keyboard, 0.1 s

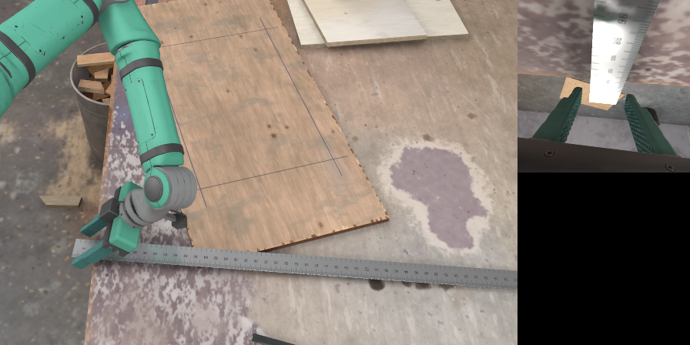R -288 1098 707, -66 75 3, -5 0 -100, 64. Camera 1923, 4 77 64, 100 -5 0

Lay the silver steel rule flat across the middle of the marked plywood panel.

> d9 r5 s1
